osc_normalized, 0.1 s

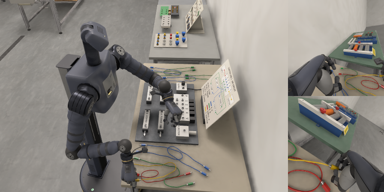R 357 -329 26, 15 13 -98, 25 -96 -9, 1, tips 18 36 105, 19 60 107, 6 44 66, -10 40 59, -21 40 53. L 488 -84 246, -4 -49 -87, -83 51 -25, 11, tips 17 -28 106, 18 -66 108, 6 -44 74, -10 -40 66, -21 -39 60. Base. Camera 649 -961 1250, -24 71 -66, 96 29 -4

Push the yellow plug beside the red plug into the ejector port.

[-0.001, 0.000, 0.014, 0.000, 0.000, 0.000, 1.00, 0.000, 0.000, 0.000, 0.000, -0.007, 0.003, 0.000, 0.000, -0.018, 0.000, 0.000, 0.000, -0.002, 0.006, -0.008, 0.000, 0.000, 0.000, 0.000, 0.000, 0.000, 0.76, 0.000, 0.000, 0.000, 0.000, 0.000, 0.000, 0.000, 0.000, 0.000, 0.000, 0.000, 0.000, 0.000, 0.000, 0.000, 0.000, 0.000, 0.000]
